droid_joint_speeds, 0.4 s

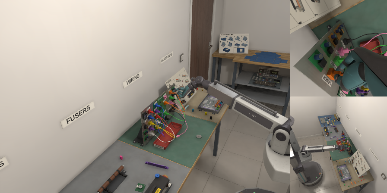R joints 29 100 190 43 -62 130, 827 -277 1119, 96 26 7, 5 7 -100, 0, tips 12 44 120, 16 62 122, 7 33 70, -8 29 64, -17 31 56. Torso joints 601. Base. Camera 398 1299 1964, 35 -81 -47, -93 -37 -6

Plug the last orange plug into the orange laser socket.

[-0.02, -0.01, -0.020, 0.00, 0.12, 0.07, 1.00, 0.000, 0.000, 0.000, 0.000, 0.000, 0.000, 0.000, 0.000, 0.000, 0.000, 0.000, 0.000, 0.000, 0.000, 0.000, 0.000, 0.000, 0.000, 0.000]
